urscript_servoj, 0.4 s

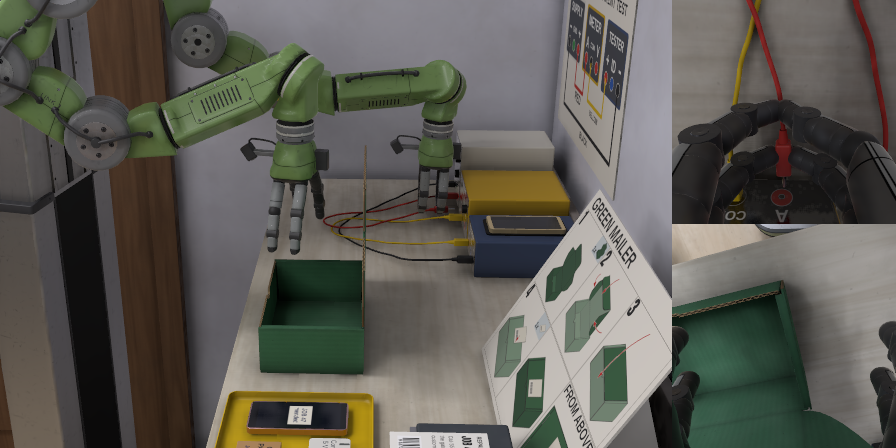R joints -22 -40 80 72 58 -145 -10, 381 -76 137, 0 0 -100, 0 100 0, 126, tips 18 -74 147, 18 74 147, -18 74 147, -18 -74 147. L joints 17 11 37 46 41 -120 -54, 539 337 33, -5 -1 -100, -20 98 0, 0, tips 19 1 146, 18 -8 147, -18 -10 146, -18 11 145. Torso joints 809. Base. Camera 788 -1403 719, -23 89 -38, 97 25 0
servoj([-0.3852, -0.7042, 1.3931, 1.2590, 1.0128, -2.5382, -0.1727]) # right
rq_move(0) # right
set_thumb([0.018, -0.074, 0.147]) # right
set_index([0.018, 0.074, 0.147]) # right
set_middle([-0.018, 0.074, 0.147]) # right
set_ring([-0.018, -0.074, 0.147]) # right
servoj([0.2915, 0.1962, 0.6521, 0.8027, 0.7081, -2.0972, -0.9467]) # left
rq_move(255) # left
set_thumb([0.019, 0.001, 0.146]) # left
set_index([0.018, -0.008, 0.147]) # left
set_middle([-0.018, -0.010, 0.146]) # left
set_ring([-0.018, 0.011, 0.145]) # left
set_torso([0.809])
set_base([0.000, 0.000, 0.0000])

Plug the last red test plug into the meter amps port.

servoj([-0.3851, -0.6958, 1.3702, 1.2659, 0.9998, -2.5217, -0.1858]) # right
servoj([0.2888, 0.2311, 0.6434, 0.7418, 0.6792, -2.0464, -0.9898]) # left
set_thumb([0.019, -0.031, 0.122]) # left
set_index([0.018, 0.038, 0.110]) # left
set_middle([-0.018, 0.031, 0.114]) # left
set_ring([-0.018, -0.030, 0.116]) # left
set_torso([0.815])
set_base([0.000, 0.000, 0.0001])
